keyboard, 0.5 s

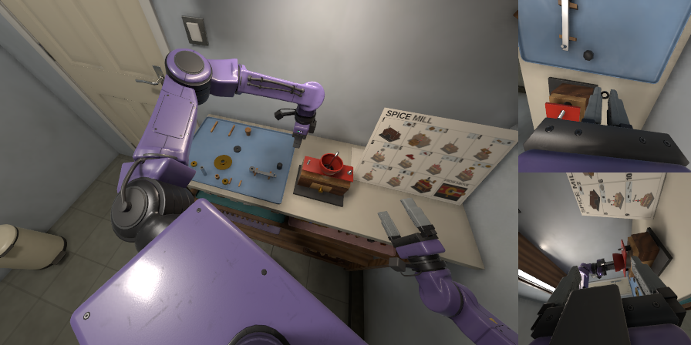R 395 483 174, -14 0 99, 0 100 0, 94. L 154 527 472, 1 100 1, 29 -1 96, 15. Base. Head 40 58. Camera 662, 0 85 53, 100 0 0

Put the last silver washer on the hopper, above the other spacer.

L> d27 r16 s66 x6
